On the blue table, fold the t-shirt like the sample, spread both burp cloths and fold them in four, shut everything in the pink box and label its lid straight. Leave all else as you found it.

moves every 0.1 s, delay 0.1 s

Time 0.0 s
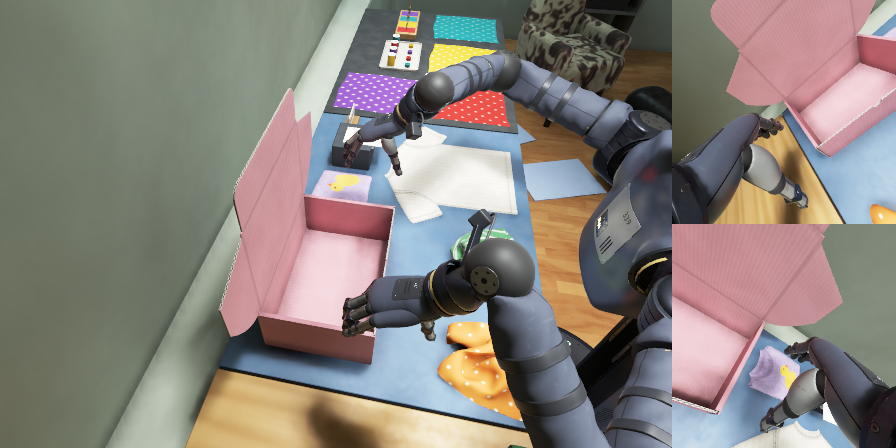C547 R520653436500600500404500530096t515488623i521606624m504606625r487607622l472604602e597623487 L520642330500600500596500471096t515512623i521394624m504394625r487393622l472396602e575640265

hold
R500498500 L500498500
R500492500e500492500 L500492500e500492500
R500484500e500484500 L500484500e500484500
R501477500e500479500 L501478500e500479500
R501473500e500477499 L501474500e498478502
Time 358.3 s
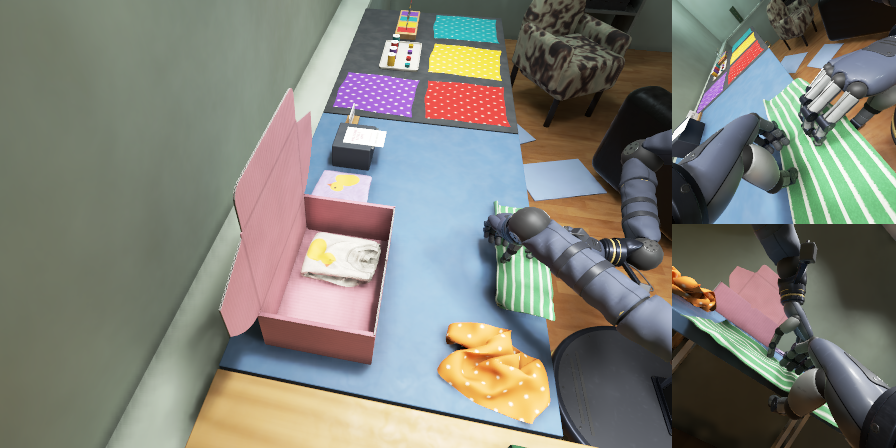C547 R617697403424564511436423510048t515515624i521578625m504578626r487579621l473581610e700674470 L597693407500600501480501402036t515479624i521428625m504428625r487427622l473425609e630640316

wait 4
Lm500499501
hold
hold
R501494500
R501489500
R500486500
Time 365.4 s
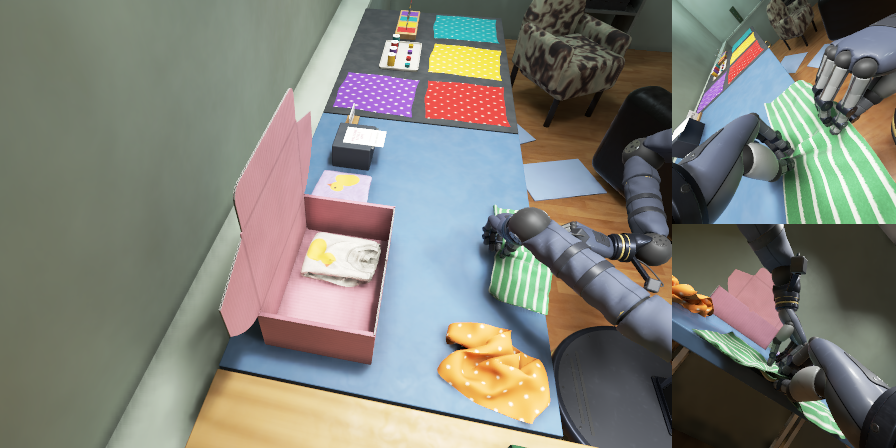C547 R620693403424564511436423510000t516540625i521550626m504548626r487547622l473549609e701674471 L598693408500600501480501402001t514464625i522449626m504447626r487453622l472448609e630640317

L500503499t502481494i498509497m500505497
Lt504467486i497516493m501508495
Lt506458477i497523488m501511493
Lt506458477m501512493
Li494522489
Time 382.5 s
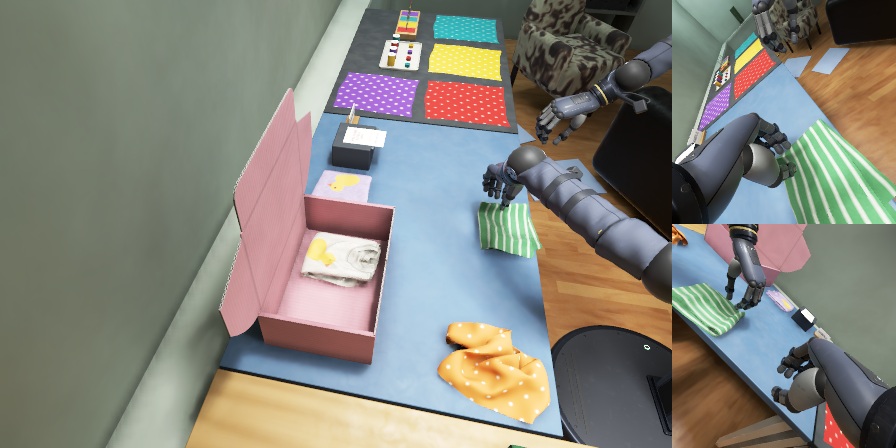C547 R642669483479598499402479494020t515529624i521565625m504564625r487564621l472567609e744592508 L602681437500600500480500402020t515471625i521436626m504435625r487436622l472434609e626627342

L511500498 B512500500
L512500497 B512500500
L513500497 B513500500
L514500497 B514500500
L515500497e497495493 B515500500
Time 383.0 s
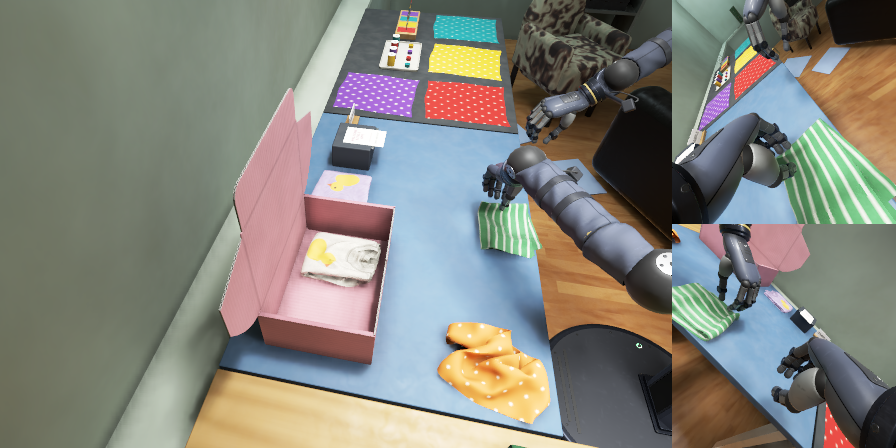C547 R636669485479598499402479494020t515529624i521565625m504564625r487564621l472567609e738592509 L602681437500600500480500402020t515471625i521436626m504435625r487436622l472434609e618628339

L515500497e498497492 B516500500
L515500497e498498494 B516500500
L516500497e498498494 B516500500
L516499496e498499494 B516500500
L517499497 B517500500
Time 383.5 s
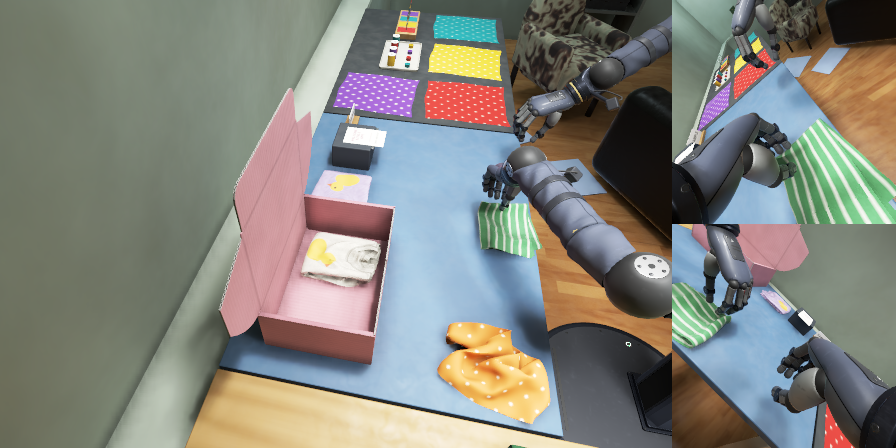C547 R627669486479598499402479494020t515529624i521565625m504564625r487564621l472567609e729592511 L602681437500600500480500402020t515471625i521436626m504435625r487436622l472434609e609626337

L517500496 B517500500
L516501496 B517500500
L516500497 B517500500
L517499497 B517500500
L516500497 B516500500
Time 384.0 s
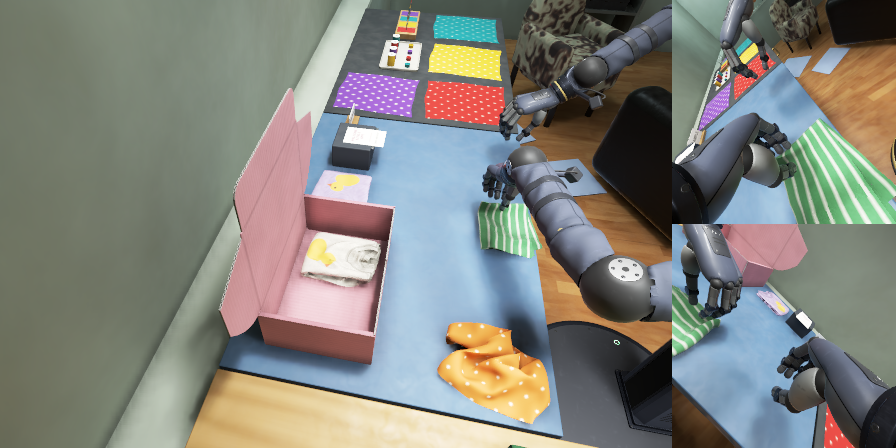C547 R618669488479598499402479494020t515529624i521565625m504564625r487564621l472567609e720592513 L602681437500600500480500402020t515471625i521436626m504435625r487436622l472434609e599626335

L515500497 B516500500
L515500496 B515500500
L514500496 B515500500
L514500497 B514500500
L514500498e499495500 B513500500
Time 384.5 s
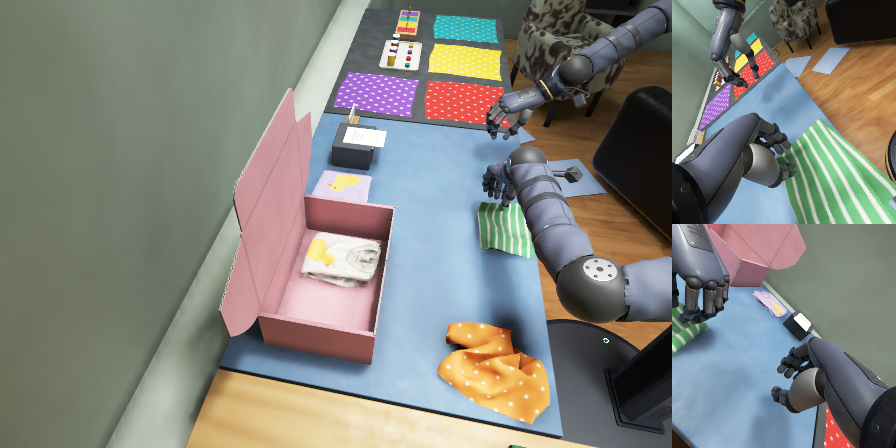C547 R610669490479598499402479494020t515529624i521565625m504564625r487564621l472567609e712592514 L601681437500600500480500402020t515471625i521436626m504435625r487436622l472434609e590626335

L513500498e499495500 B512500500
L511499498e500499501 B512500500
L510500498 B511500500
L509500498 B509500500
L509500498 B508500500
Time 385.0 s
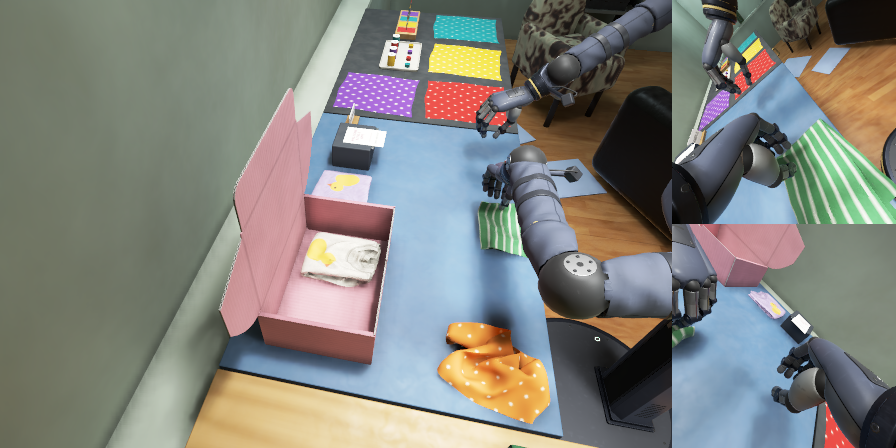C547 R603669491479598499402479494020t515529624i521565625m504564625r487564621l472567609e705592515 L601681438500600500480500402020t515471625i521436626m504435625r487436622l472434609e584625336

L508499498 B507500500
L506500498 B506500500
L504500499 B505500500
L503500499 B504500500
hold
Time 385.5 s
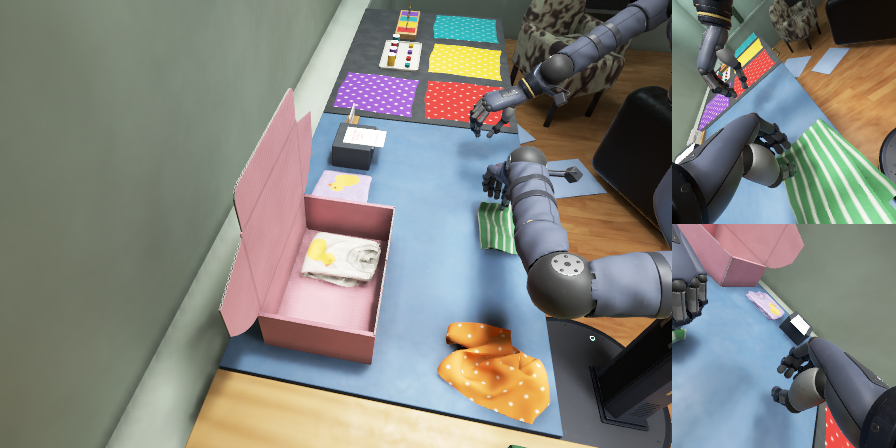C547 R600669492479598499402479494020t515529624i521565625m504564625r487564621l472567609e702592516 L601681437500600500480500402020t515471625i521436626m504435625r487436622l472434609e580625336

hold
L501499500
hold
hold
L500500500
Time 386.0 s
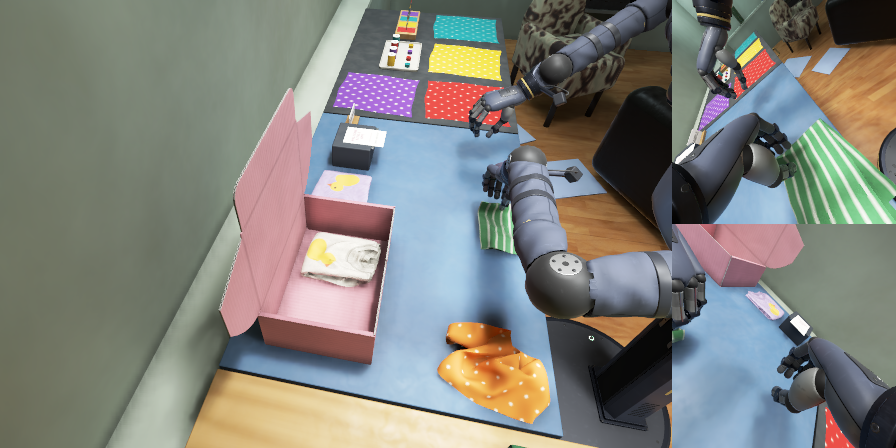C547 R599669492479598499402479494020t515529624i521565625m504564625r487564621l472567609e701592516 L601681437500600500480500402020t515471625i521436626m504435625r487436622l472434609e580625336

hold
hold
L504501505500502500500t500507500i500493500m500493500r500492500l500492500
L509502511500503500500t500508500i500492500m500492500
L511503514500503500500
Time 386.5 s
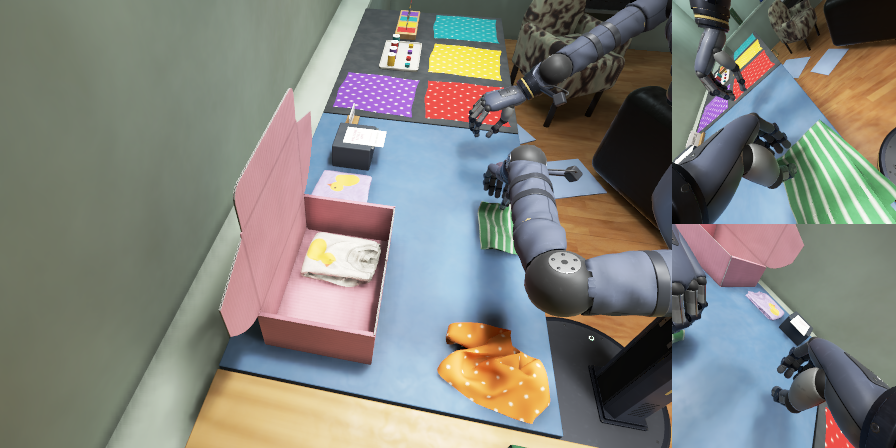C547 R599669491479598499402479494020t515529624i521565625m504564625r487564621l472567609e701592516 L603681439500600500478500402028t515474625i521432626m504432625r487431622l472429609e580626337

L510503514500503500500
L510502513500504500500
L510502512500504500500
L506501507
hold
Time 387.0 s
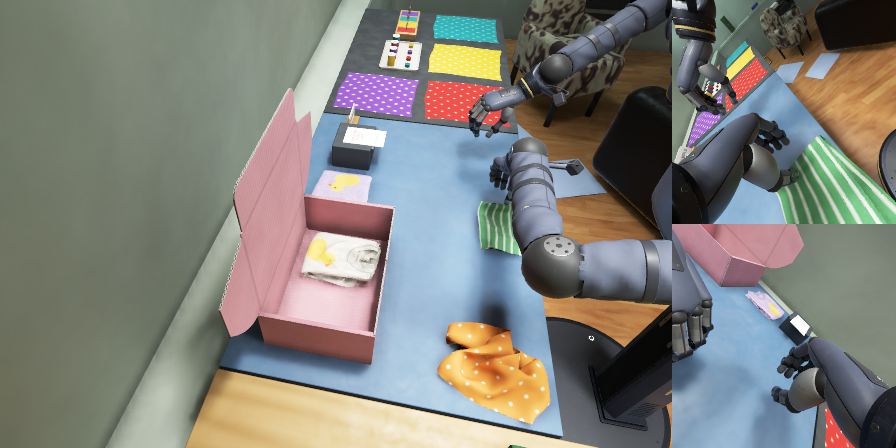C547 R599669492479598499402479494020t515529624i521565625m504564625r487564621l472567609e701592516 L608683446500600500472500404036t515479625i521428626m504428625r487428622l472426609e582627346

hold
hold
L500500500
L500503500
L500509500499501501500
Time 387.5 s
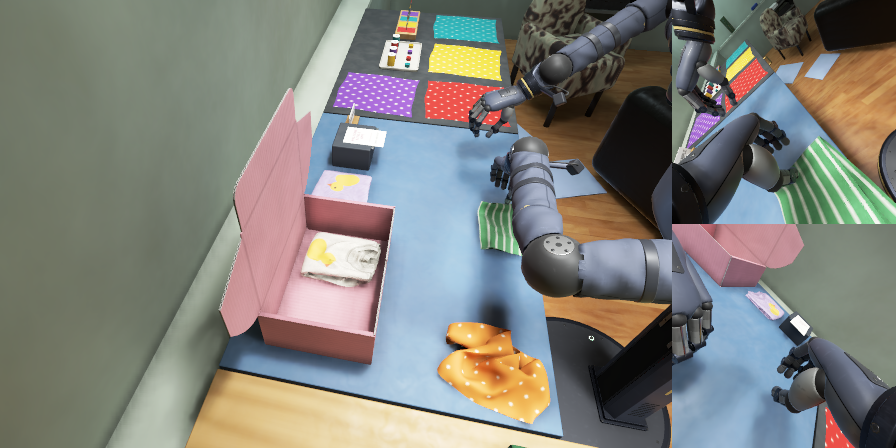C547 R599669492479598499402479494020t515529624i521565625m504564625r487564621l472567609e701592516 L608683446500600500472500404036t515479625i521428626m504428625r487428622l472426609e582627346

L499514500498501501500
L499515499498501501500
L499515499498501501500
L499514500498501501500
L500511500
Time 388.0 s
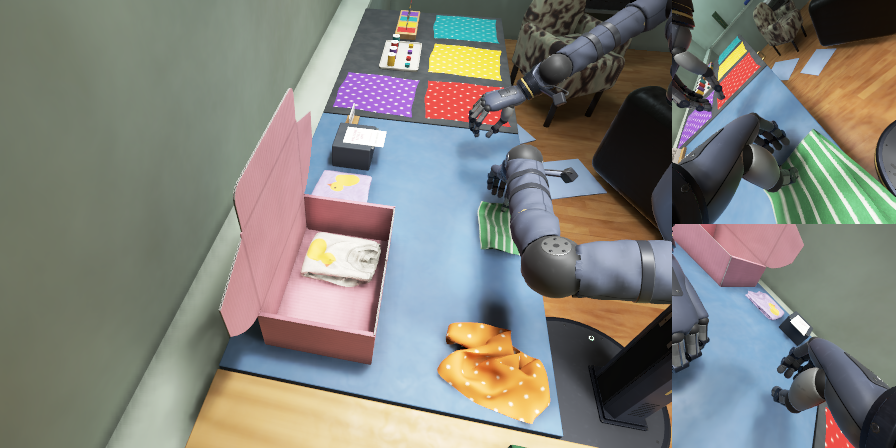C547 R599669492479598499402479494020t515529624i521565625m504564625r487564621l472567609e701592516 L607690446499600496471496405036t515479625i521428626m504428625r487428622l472426609e583630348

L500505499
hold
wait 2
L500500500
hold
L500501500
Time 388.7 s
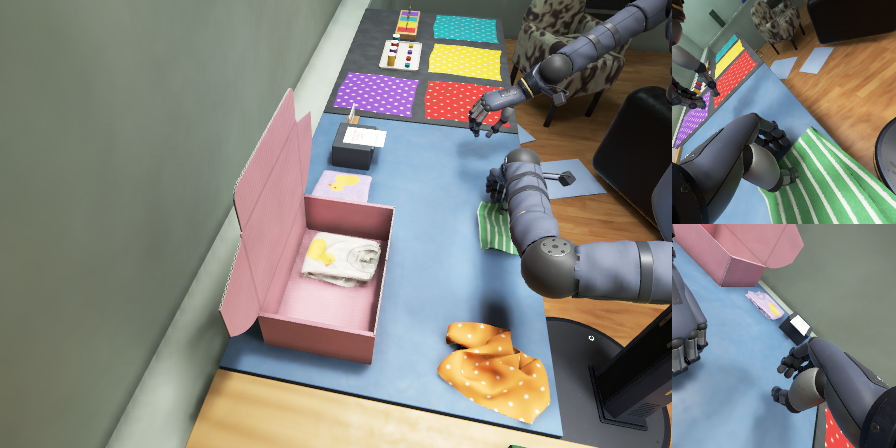C547 R599669492479598499402479494020t515529624i521565625m504564625r487564621l472567609e701592516 L607692446498600496470495405036t515479625i521428626m504428625r487428622l472426609e583631348

hold
L500501500
L500502500
hold
hold
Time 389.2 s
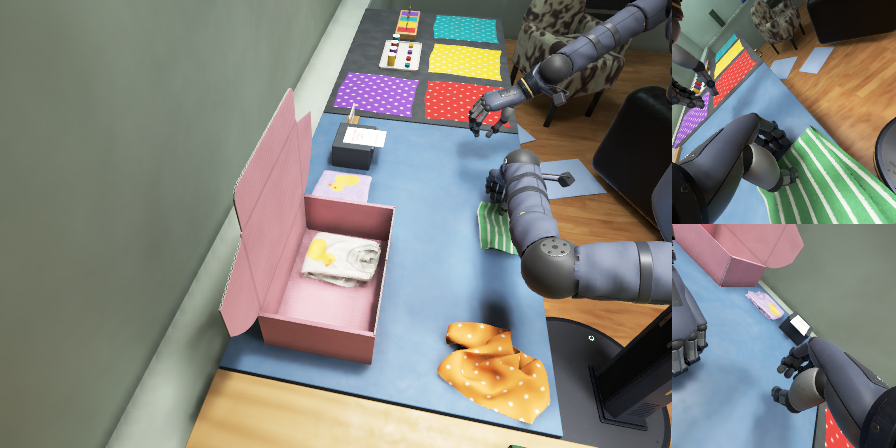C547 R599669492479598499402479494020t515529624i521565625m504564625r487564621l472567609e701592516 L607693446498600496470495405036t515479625i521428626m504428625r487428622l472426609e584632349

L500500499
hold
Lt500500499
hold
Lt500494500i500505500m500504500r500505500l500505500
L500500499t500496500i500506500m500505500
L499500498t500496500i500506500m500505500r500505500l501505500
L499500497t500496500i500506500m500505500r500505500l501505500
L499500497i500506500m500505500r500505500l500505500
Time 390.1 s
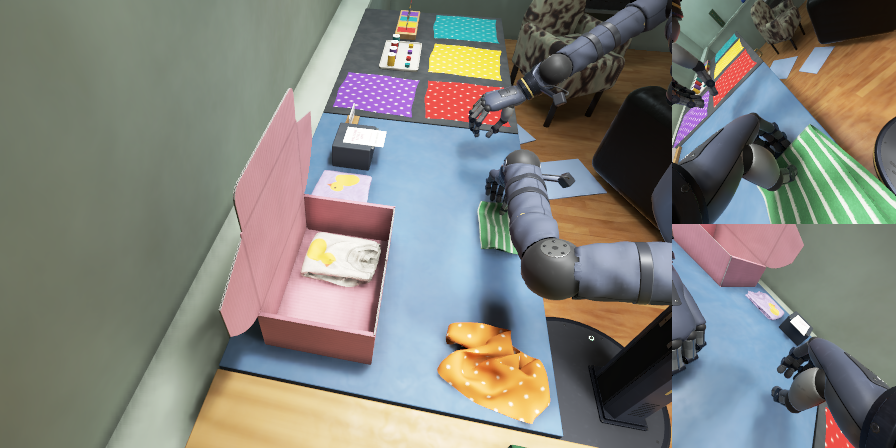C547 R599669492479598499402479494020t515529624i521565625m504564625r487564621l472567609e701592516 L607693445498600496470495405027t515475624i521433626m504432625r487433622l472431609e584632348

L499501497t500496500i500507500m500505500r500505500l500505500
L500501497t500496500i500507499m500505500r500506500l500505500
L500501497t500496500i500507499m500505500r500506500l500505500
L499501497t500496500i500506500m500505500r500506500l500505500
L499501497t500496500i500505500m500505500r500506500l500505500
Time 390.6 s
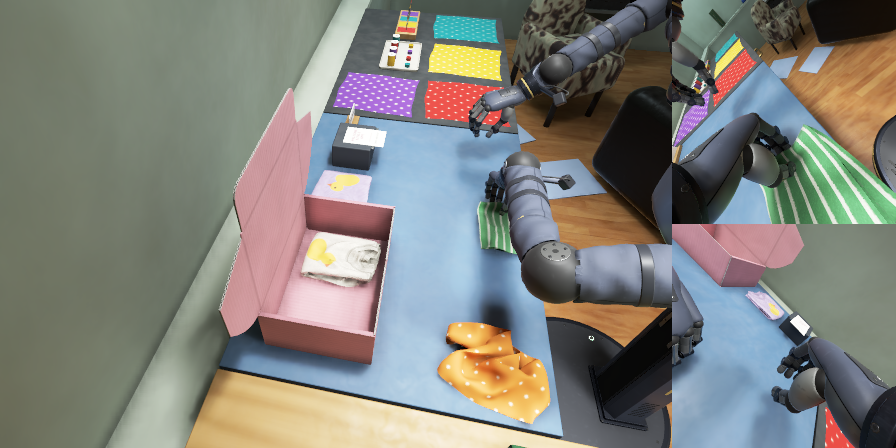C547 R599669492479598499402479494020t515529624i521565625m504564625r487564621l472567609e701592516 L607693444498600496470495405013t515469624i521443625m504440625r487441622l472439609e583632346

L499501497t500496500i500505500m500505500r501506500l500505500
L499501497t500495500i500507499m500505500r501506500l500505500
L499501497t500495500i500507498m500506500r500506500l500505500
L498501497t500494500i500505499m500506500l500505500
L498502497t500497499i499503499m500506499l500504500
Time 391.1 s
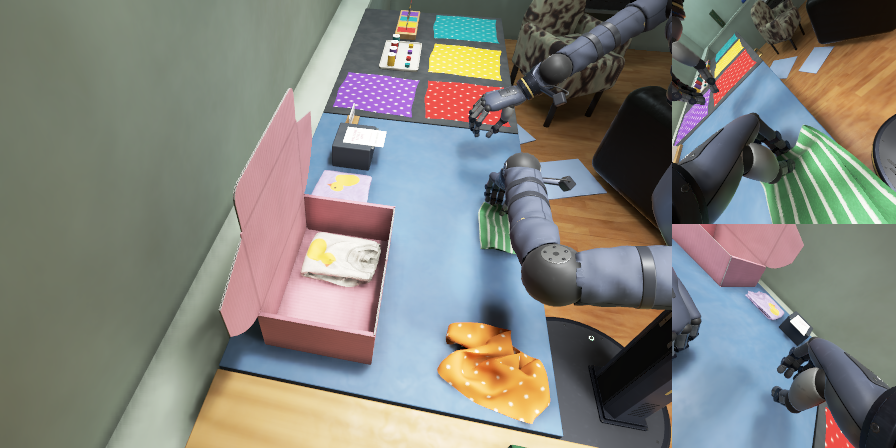C547 R599669492479598499402479494020t515529624i521565625m504564625r487564621l472567609e701592516 L607693443498600496470496405004t515466625i522447626m504447626r488450622l472447609e583632345

Lt502482494i498511496m501505497
Lt503468486i497520491m501509494
L500502499t505458478i497526488m501512493
hold
hold
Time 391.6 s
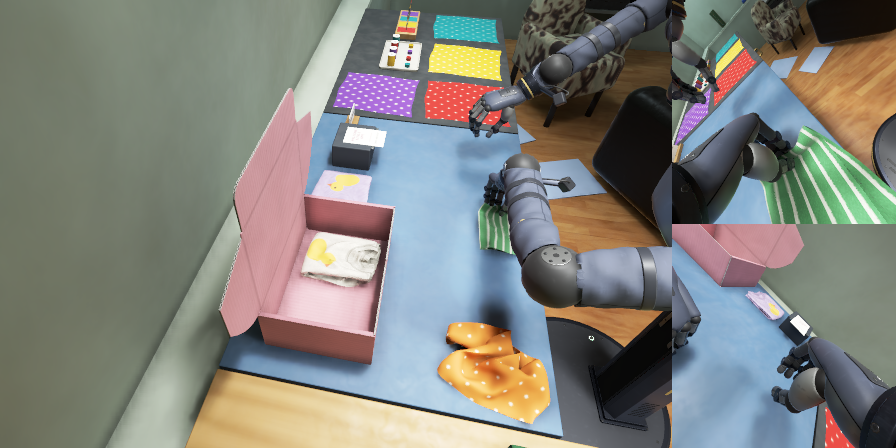C547 R599669492479598499402479494020t515529624i521565625m504564625r487564621l472567609e701592516 L606693442498600496470496405000t515464625i522448626m503449626r487452622l472451609e583632344

hold
hold
L499493498
L499486497500499500500
L499483497t506459478
L499482497500499500500
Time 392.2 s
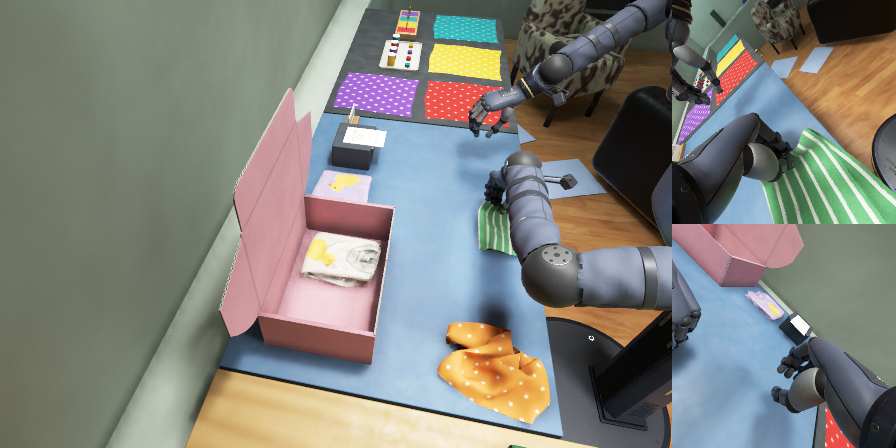C547 R599669492479598499402479494020t515529624i521565625m504564625r487564621l472567609e701592516 L606690441498600496471496404000t515464625i521448626m501450626r487453622l472451609e582630344

L499481497500498500500
L500481497
L500481498500499500500
L499482498500499500500
L500490498
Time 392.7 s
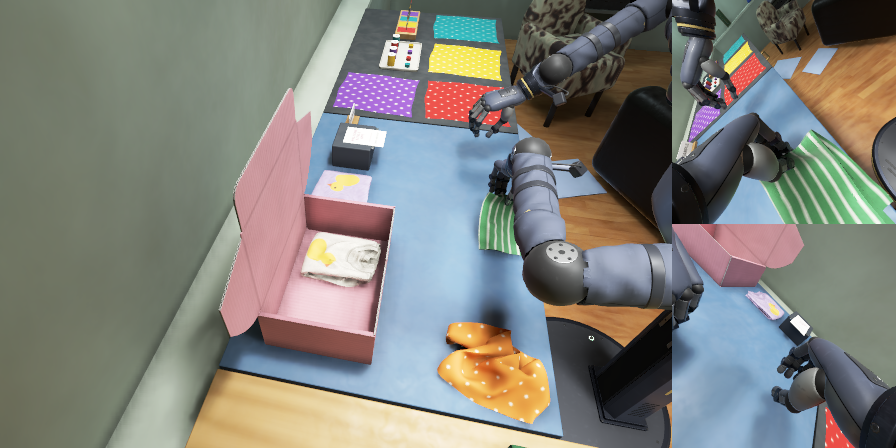C547 R599669492479598499402479494020t515529624i521565625m504564625r487564621l472567609e701592516 L606680440498600496473496404000t515464625i521448626m501450626r487453622l472451609e580625342

L500496499
hold
hold
L498487494501499500500
L496473487501497499500e495484485
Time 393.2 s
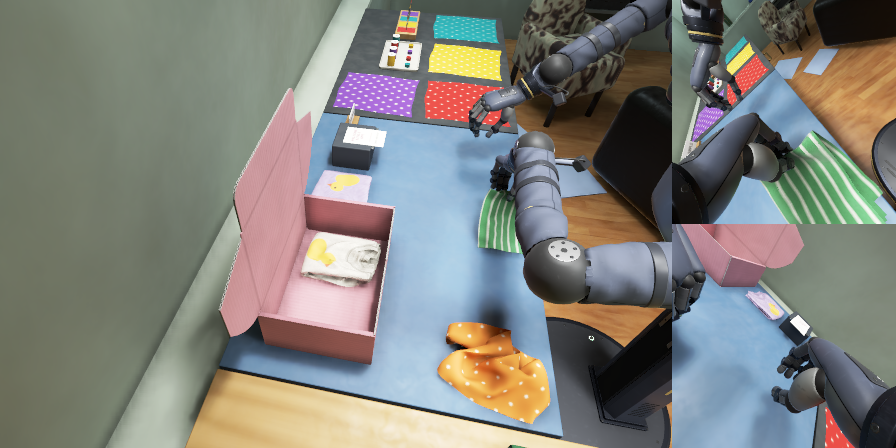C547 R599669492479598499402479494020t515529624i521565625m504564625r487564621l472567609e701592516 L606677439499600496474496404000t515464625i521448626m501450626r487453622l472451609e580624341

L494468483502496499500e494480479
L493470482502497499500e496485479
L493473481501496499500e497487478
L492474480501495499500
L490475479501492500500
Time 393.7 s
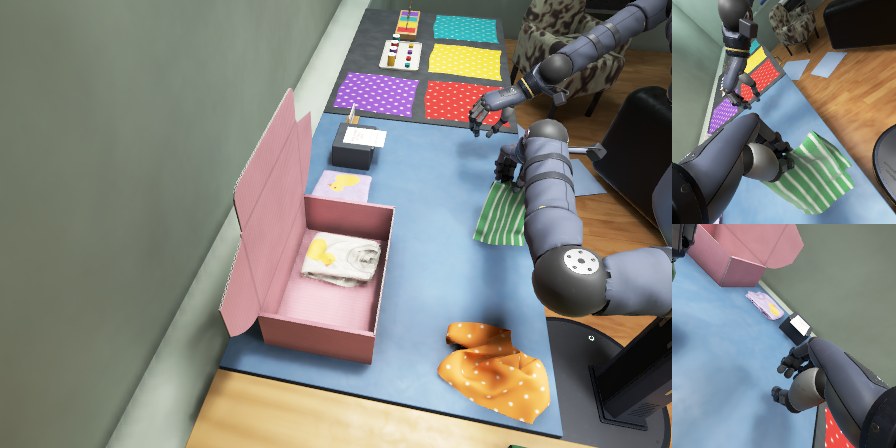C547 R599669492479598499402479494020t515529624i521565625m504564625r487564621l472567609e701592516 L602662431500600499480499402000t515464625i521448626m501450626r487453622l472451609e578616331

L488476478500489500500
L486478476499487500500
L484479476500487500500
L482482476500487500500
L481486475500487500500
